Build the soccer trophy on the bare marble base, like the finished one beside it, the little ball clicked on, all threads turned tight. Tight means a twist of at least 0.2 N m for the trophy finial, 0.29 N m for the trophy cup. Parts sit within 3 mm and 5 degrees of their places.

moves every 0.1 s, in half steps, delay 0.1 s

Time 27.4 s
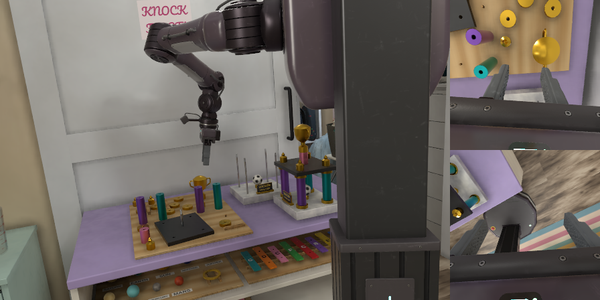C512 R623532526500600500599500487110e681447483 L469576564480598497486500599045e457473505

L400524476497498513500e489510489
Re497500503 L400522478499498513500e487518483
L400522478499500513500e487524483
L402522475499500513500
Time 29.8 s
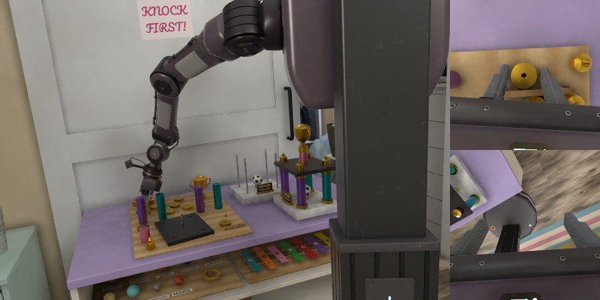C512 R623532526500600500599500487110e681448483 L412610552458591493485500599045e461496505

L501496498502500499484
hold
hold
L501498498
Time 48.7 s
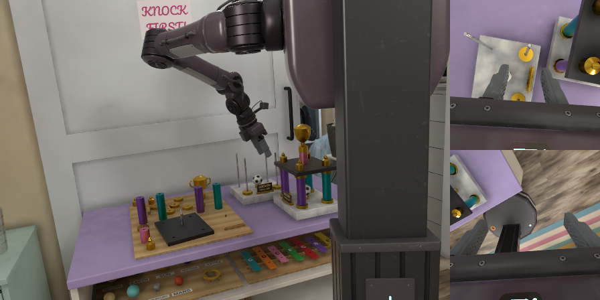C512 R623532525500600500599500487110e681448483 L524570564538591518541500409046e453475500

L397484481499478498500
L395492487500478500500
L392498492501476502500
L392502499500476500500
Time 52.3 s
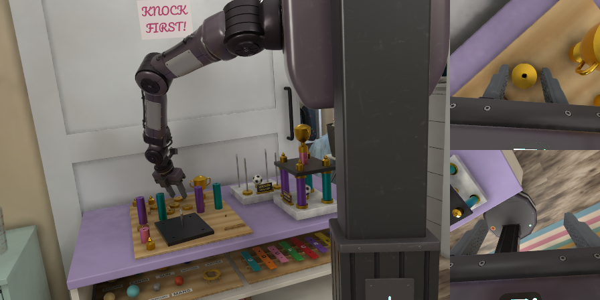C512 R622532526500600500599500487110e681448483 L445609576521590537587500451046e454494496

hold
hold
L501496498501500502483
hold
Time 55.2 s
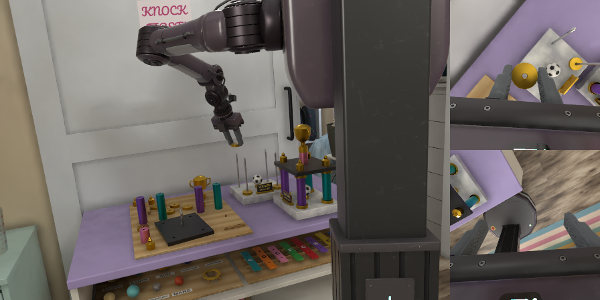C512 R623532526500600500599500487110e681448483 L510564587526591533579500439036e456474504

L597488515502504499500
L593494514500504500500e556496551
L584506510500504500500
L552522507
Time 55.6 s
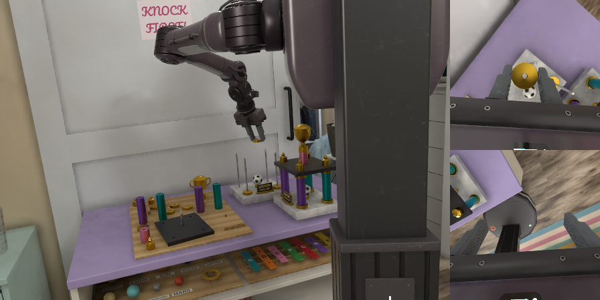C512 R623532526500600500599500487110e681448483 L531563591527591533577500437036e466474514

L519536501
L502524499
hold
hold
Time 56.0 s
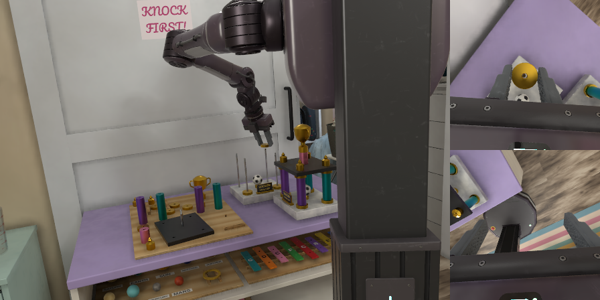C512 R623532526500600500599500487110e681448482 L533568591527591533577500437036e469476516

hold
L499502496
L499508496501502502500
L499510498
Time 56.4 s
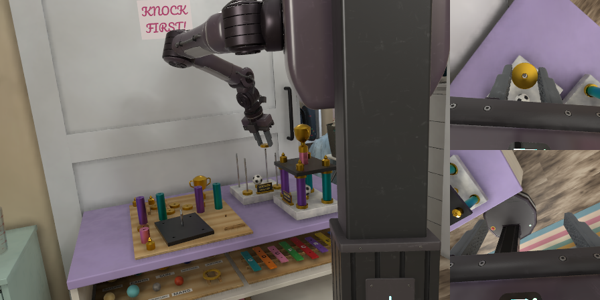C512 R623532526500600500599500487110e681448483 L533569591527591533577500436036e469477516

L499510498500500500500
L499510496
L499508496
hold
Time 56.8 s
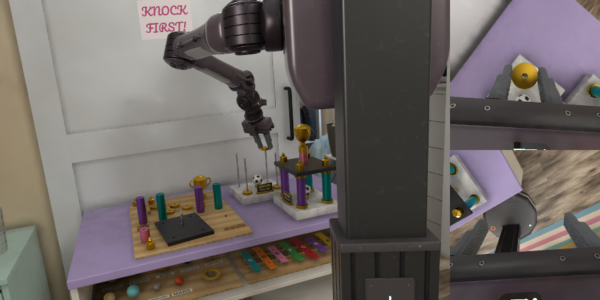C512 R623532526500600500599500487110e681448483 L533572591527591533577500436036e469478516

hold
hold
L501498498
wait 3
L499526496
L499554496
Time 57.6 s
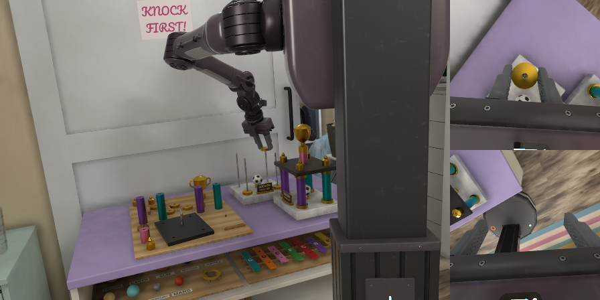C512 R623532525500600500599500487110e681448483 L533574591527591533577500436036e470479516

L499572496
L501578498500500500504
L499578498
L499574496
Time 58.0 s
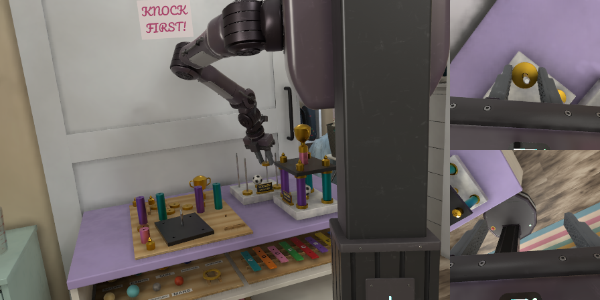C512 R623532526500600500599500487110e681448483 L533591591527591532577500436036e475488518

L499562496
L499546498
L499532498
L501522496
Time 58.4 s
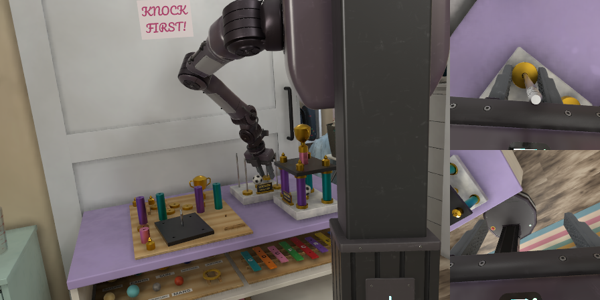C512 R623532526500600500599500487110e681448482 L533603591527591532577500436036e479494519

L499510498
hold
hold
L499500498
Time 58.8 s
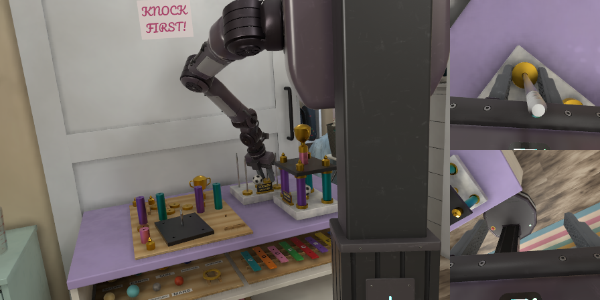C512 R623532525500600500599500487110e681448483 L533604591527591532577500436036e480495519

L499500498500500500510
hold
hold
hold
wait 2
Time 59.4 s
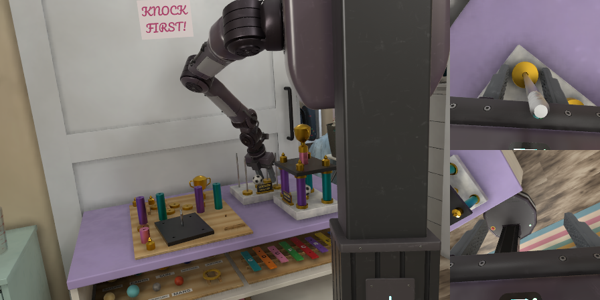C512 R623532526500600500599500487110e681448483 L533605591527591532577500436046e480495519

L501492498
L501466498
L499436498
L498412499e477448500
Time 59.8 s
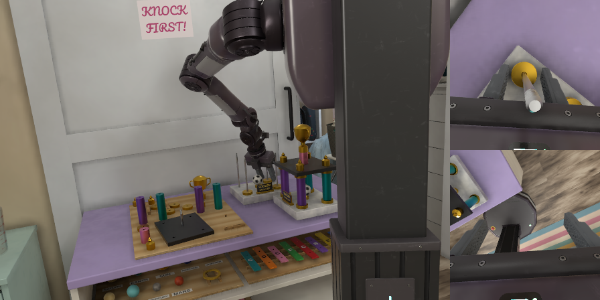C512 R623532526500600500599500487110e681448483 L533600591527591533577500436046e476491518

L499398496
L494394493500502500500
L485398490500504500500
L463410479498506501500
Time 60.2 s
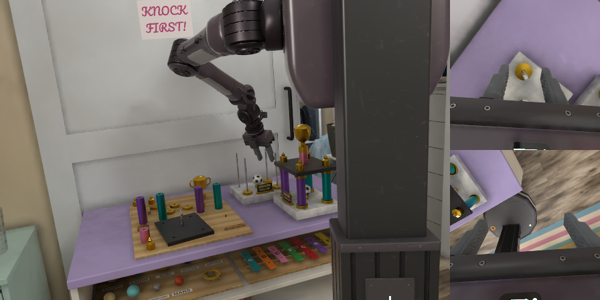C512 R623532525500600500599500487110e681448483 L532578590527590533576500435046e468479515

L439426467498508501500
L422450457500508500500
L412474452500508500500
L408492451500508500500
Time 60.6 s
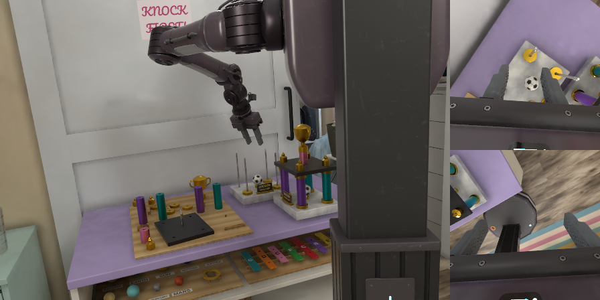C512 R623532526500600500599500487110e681448483 L517564583529591531573501431046e454473502

L408502451500510500500
L408506451500510500500
L408510451500510500500
L408512451498510501500
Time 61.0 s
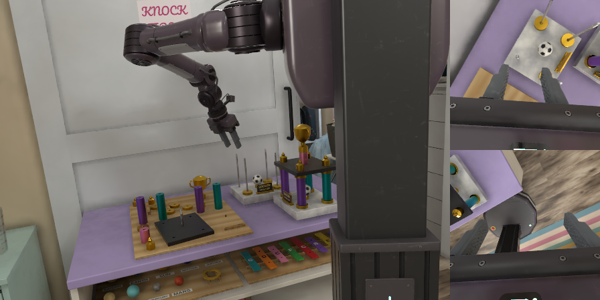C512 R623532526500600500599500487110e681448483 L496564572531591529568501426046e444474486

L408514451498508501500
L410518450500508500500
L412526452500508500500
L415536455500508500500
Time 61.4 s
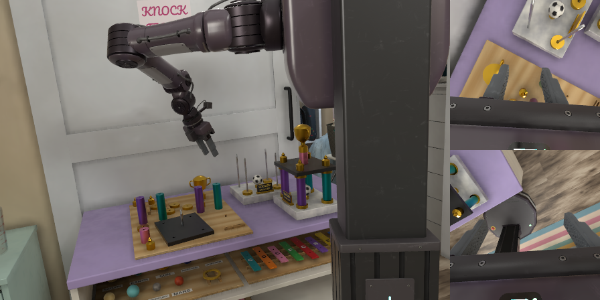C512 R622532526500600500599500487110e681448483 L476568561533591526562500422046e440475473

L422548457500508500500
L436568464500508500500
L449582473501508502500
L470588483
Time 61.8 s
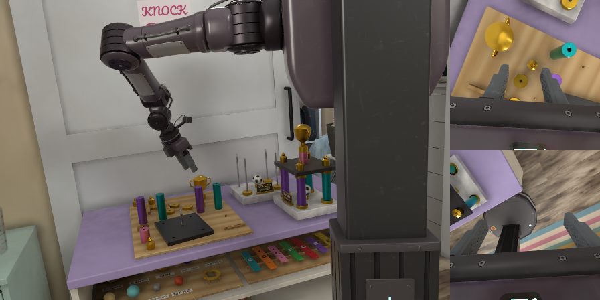C512 R622532525500600500599500487110e681448483 L459582553535590524557500418046e440477473

L489590491500502500500
L498576494
L501554496
L501526498
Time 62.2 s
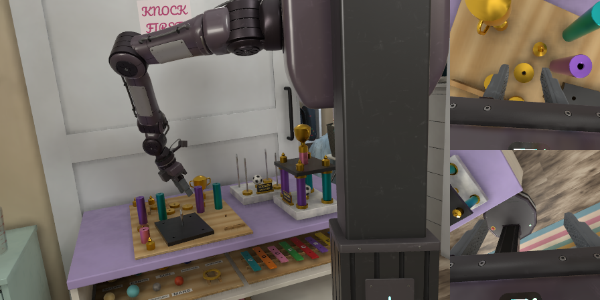C512 R623532526500600500599500487110e681448483 L456600552536591523555499417046e443482482

L501506498501500502500
hold
hold
hold
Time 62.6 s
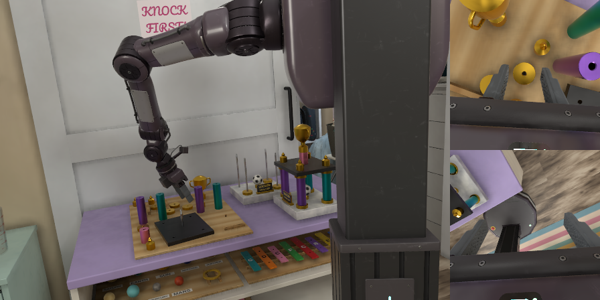C512 R623532526500600500599500487110e681448483 L456603551535591523555500417046e443483483

hold
L500496500
hold
L502496499
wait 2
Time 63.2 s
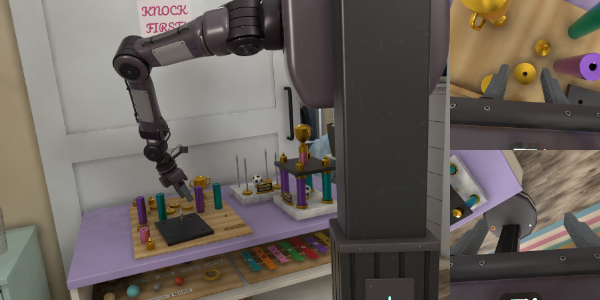C512 R623532526500600500599500487110e681448483 L456602552535591523555500417046e443483483

hold
L501510498
L501522498
L501526498
L503524497
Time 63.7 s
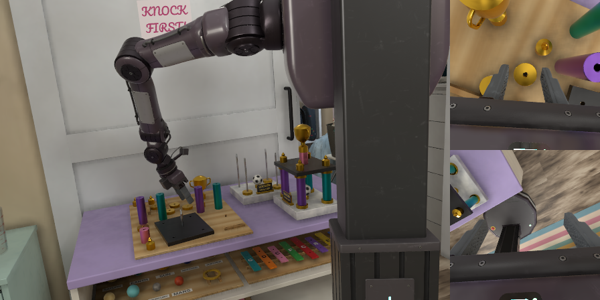C512 R623532526500600500599500487110e681448483 L456606552535591523555500417046e445485485

L501520496
L501512498
hold
hold
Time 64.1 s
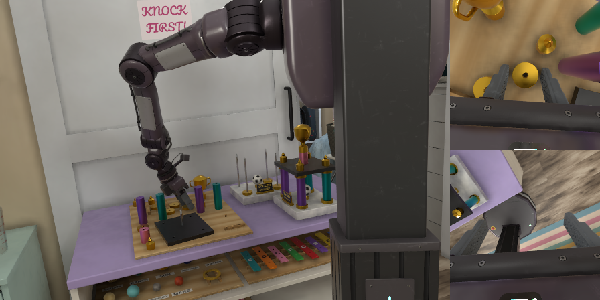C512 R623532526500600500599500487110e681448483 L456610552535591523555500417046e446487486

L501498498502500499483
hold
L501498498
hold
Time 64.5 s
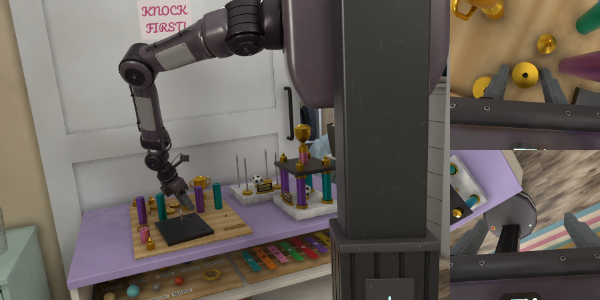C512 R623532526500600500599500487110e681448483 L456610552535590524555500417042e446487486

hold
hold
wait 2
L504466499
L509436502500498500500
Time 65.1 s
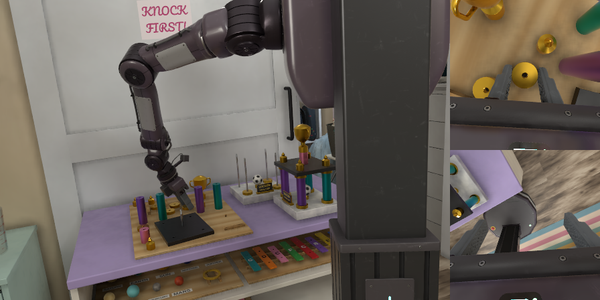C512 R623532526500600500599500487110e681448483 L456609551535591524555500417037e445485485

L524420512500494500500
L544416525500492500500
L560424535498492501500
L570434543498492501500
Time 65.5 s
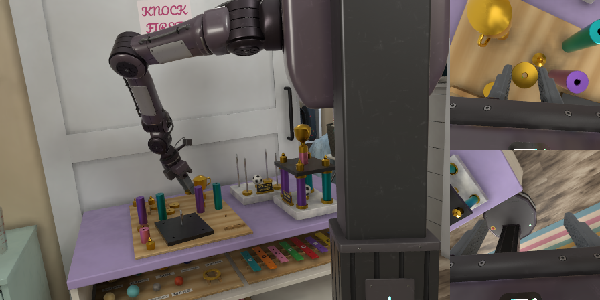C512 R622532525500600500599500487110e681448483 L463592556534591526559501420037e442479479

L575440546500490500500
L575442546500490500500e510488528
L575444546500490500500e515488533
L577442545500488500500e517492539
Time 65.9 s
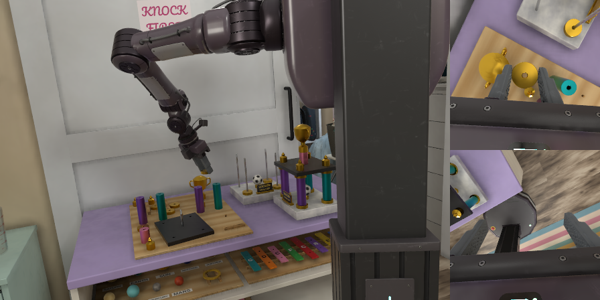C512 R623532526500600500599500487110e681448483 L479579566532591527565500424037e443477484

L576444543500490500500e520490544
L575444546500490500500
L577450545502492499500
L571464539502494499500
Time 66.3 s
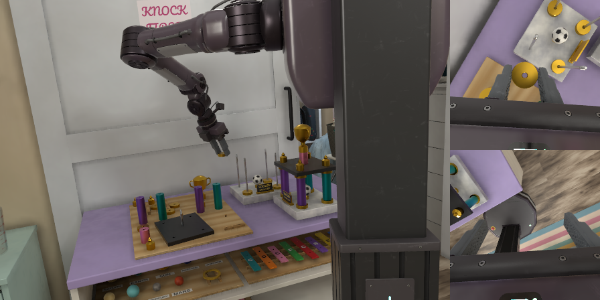C512 R623532526500600500599500487110e681448483 L496567577529591530571500430037e448475493

L546496525500496500500
L519526509
L504524501
hold
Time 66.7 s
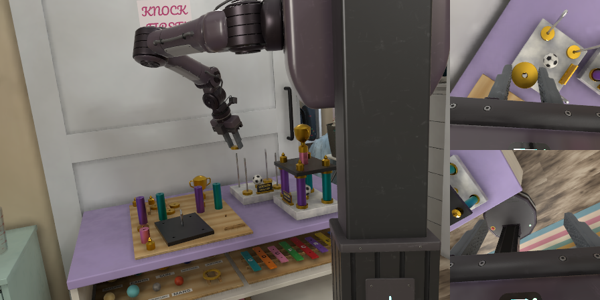C512 R623532526500600500599500487110e681448483 L504568582529591530573500431037e452476499

hold
L501498498500498500500
L501498498
hold
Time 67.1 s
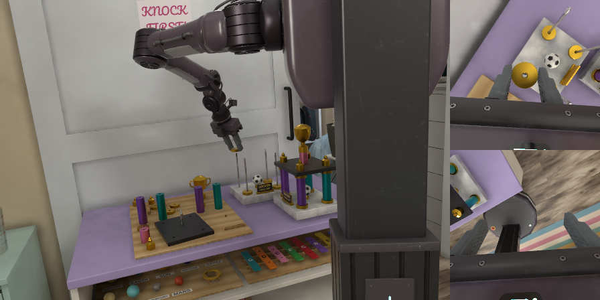C512 R623532525500600500599500487110e681448483 L504568582529591531573500432037e452476499

hold
hold
hold
L501498496
hold
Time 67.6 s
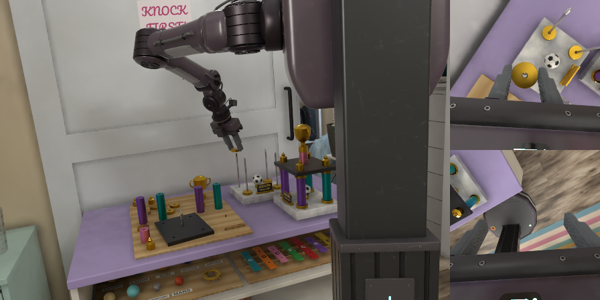C512 R623532526500600500599500487110e681448483 L504568582528591531573500432037e452476499

hold
hold
L503504497
L504508499
L502508499
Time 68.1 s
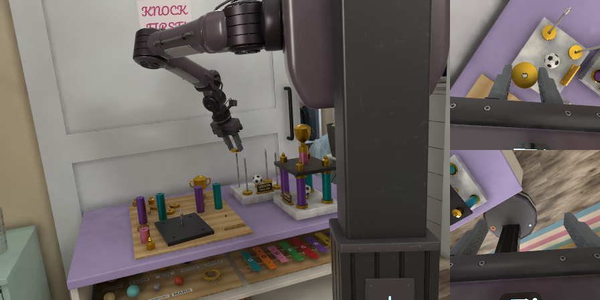C512 R623532526500600500599500487110e681448483 L504569582529591531573500432037e452476499

L501508498
L501508496
L501508498
hold
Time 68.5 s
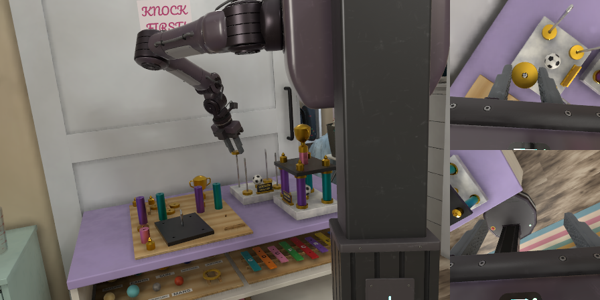C512 R623532526500600500599500487110e681448483 L504571582528591531573500432037e452477500

hold
hold
L499524498
L499552498
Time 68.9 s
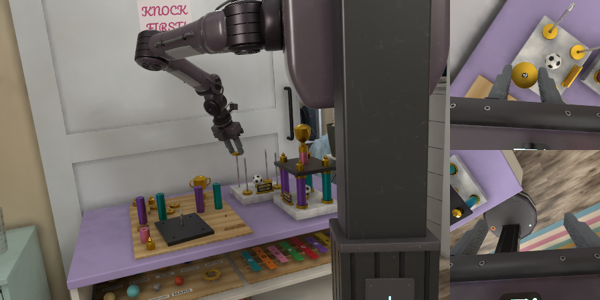C512 R623532526500600500599500487110e681448483 L504572582529591531573500432037e453478500

L501572496
L501578498
L501578498e528532526
L501574498502500499500e530532527
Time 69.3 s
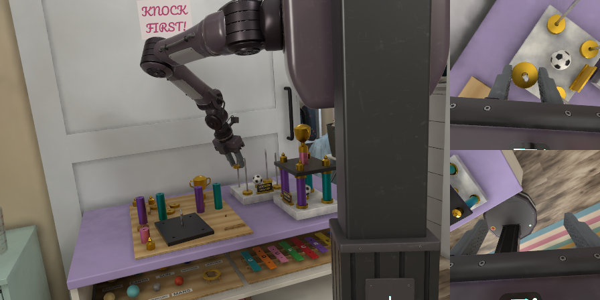C512 R623532526500600500599500487110e681448483 L504589582529591531573500432037e457484504

L501560498
L501548496
L499532498
L501520498
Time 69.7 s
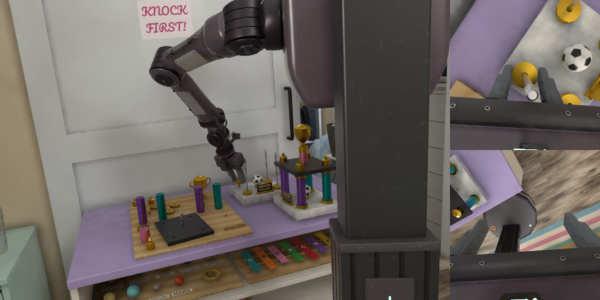C512 R623532526500600500599500487110e681448483 L504602582529591531573500432037e461490507

L501508498
hold
L501498498
hold
L501498498500500500510
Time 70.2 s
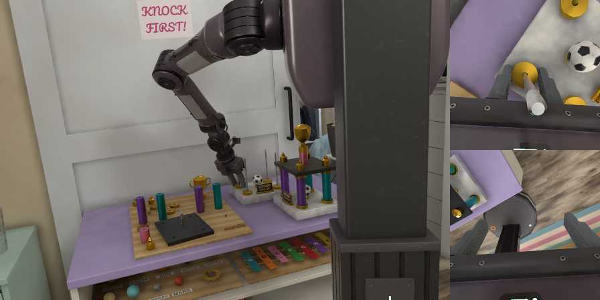C512 R623532526500600500599500487110e681448483 L504604582529591531573500432037e462491507

hold
hold
hold
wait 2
L499492498
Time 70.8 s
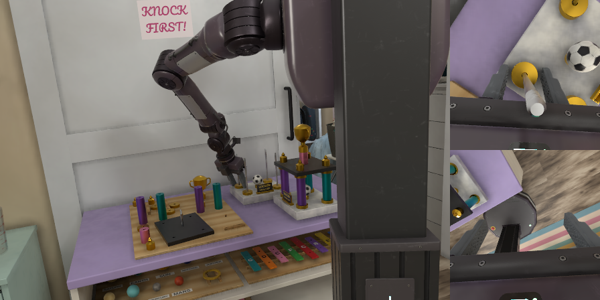C512 R623532526500600500599500487110e681448483 L504605582529591531573500432047e462491507

L499466498
L501436498500500500491
L501414498
L499400498
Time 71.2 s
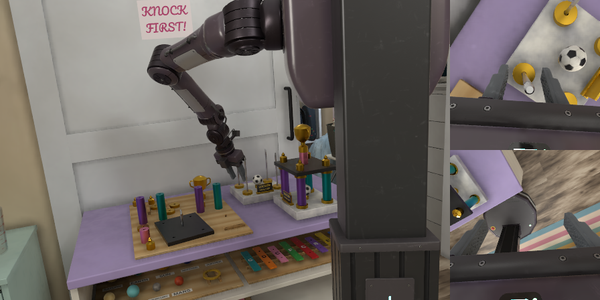C512 R623532526500600500599500487110e681448483 L504592582529591531573500432047e457485504

L499394498
L498396494
L490408478493498506500
L481428460488496510500
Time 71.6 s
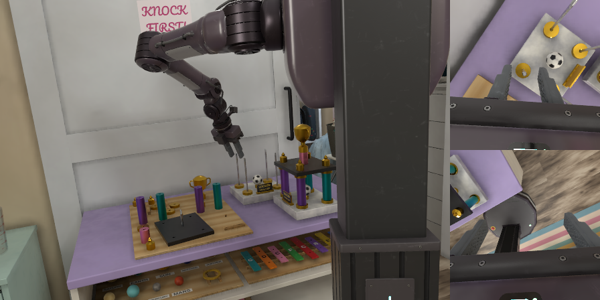C512 R623532526500600500599500487110e681448483 L503570580527591530574500433038e451476498

L466478437483494515500
L455526419478494518500
L451550414476492519500e497500497
L454556415476492519500e501502504
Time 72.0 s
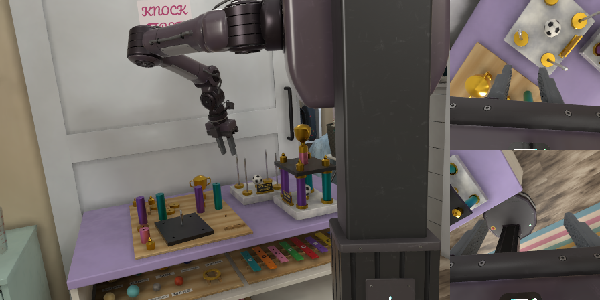C512 R623532525500600500599500487110e681447483 L494572564514598517577500437038e449474494

L457556419478492518500
L460552422480492516500
L466540437485494512500
L477528453489496507500
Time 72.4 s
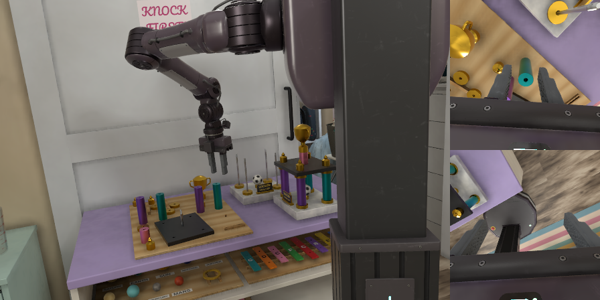C512 R623532526500600500599500487110e681448483 L485584548502600502581500441038e448477493

L489514474
hold
hold
hold
